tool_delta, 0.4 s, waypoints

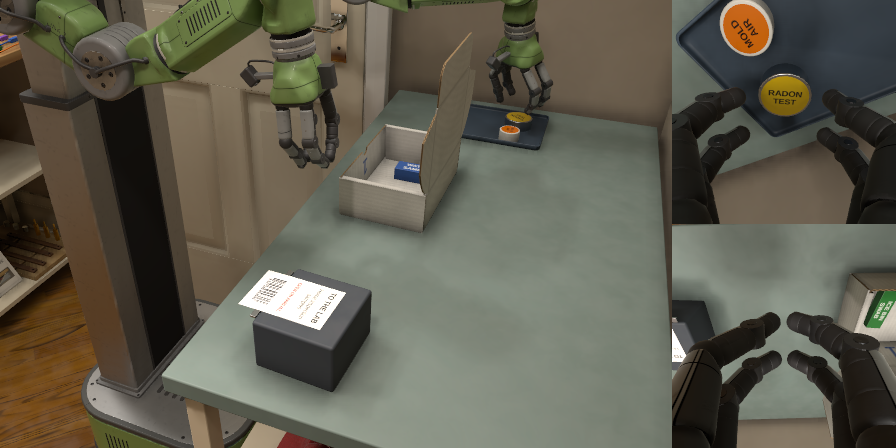R -30 428 826, 16 98 -6, 38 -1 93, 4, tips 19 -10 147, 18 10 147, -18 10 147, -18 -10 147. L 396 526 1281, 19 97 14, -58 0 82, 61, tips 19 38 147, 18 -39 146, -18 -38 146, -18 38 147. Base. Camera 597, 0 55 83, 100 0 0

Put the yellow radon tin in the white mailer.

R500500500500500500499t500499500i500500500m500500500r500500500 L504501549500500498501t500500500i500500500m500500500r500500500 B500500500
